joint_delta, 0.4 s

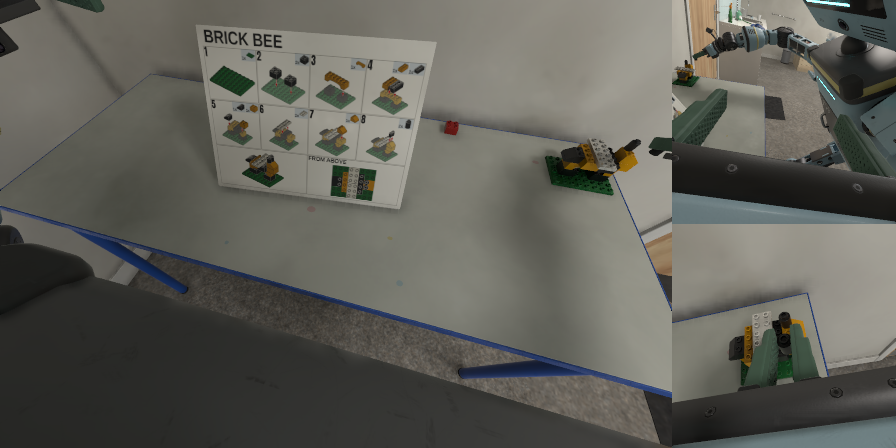R joints 137 62 -118 81 -118 24 44, 727 -477 139, 84 0 -54, 0 -100 0, 14. L joints 66 52 16 105 -32 95 -36, 377 323 370, -13 -99 -7, -99 13 0, 110. Torso joints 313. Base. Camera 210 18 449, 52 14 -84, 26 -97 0

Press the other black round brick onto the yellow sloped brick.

R482457503437540485473487 L500500500501500500500500 B500500500
